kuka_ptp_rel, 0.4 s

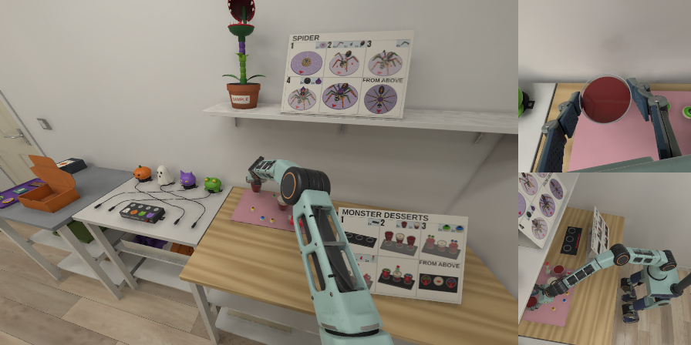R joints -9 62 19 57 -55 22 -133, 856 232 129, 72 11 -69, 14 -99 -1, 73. Torso joints 357. Base. Head 5 31. Camera 10 143 697, 85 7 -52, 9 -100 0

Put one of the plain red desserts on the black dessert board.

PTP_REL {A1 0.04, A2 -14.77, A3 -10.78, A4 21.90, A5 -3.58, A6 -8.68, A7 13.53}
GRIP(64.8)
